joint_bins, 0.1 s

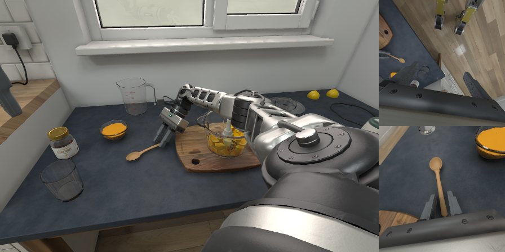R joints 53 58 -56 44 -61 84 -100, 491 -435 16, 17 66 -73, 97 -26 0, 28. L joints 129 7 -87 83 128 -101 81, 340 -38 372, 0 0 -100, 0 100 0, 110. Torso joints 330. Camera 91 -71 460, 48 -66 -57, -81 -59 0

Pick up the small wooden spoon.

130 129 128 129 128 130 129 72 128 128 128 128 128 128 128 255 128
